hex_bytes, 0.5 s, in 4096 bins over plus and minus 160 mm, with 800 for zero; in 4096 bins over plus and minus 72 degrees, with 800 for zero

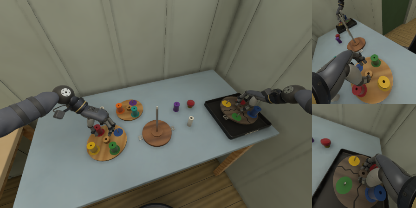R 445 555 480, -31 95 -4, -12 0 99, 22, tips 15 27 124, 23 63 125, 6 66 126, -10 42 56, -22 42 51. L -237 549 319, 4 95 -31, -99 0 -14, 42, tips 15 -18 124, 24 -75 125, 6 -75 125, -10 -40 66, -21 -39 59. Base. Head 0 48. Camera 630, 0 74 67, 100 0 0

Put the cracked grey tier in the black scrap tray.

7E87FD82C800800800EC78008008008008008008008008008008008008008008008008008008008008008F9800800800800800800800800800800800800800800800800800800800800
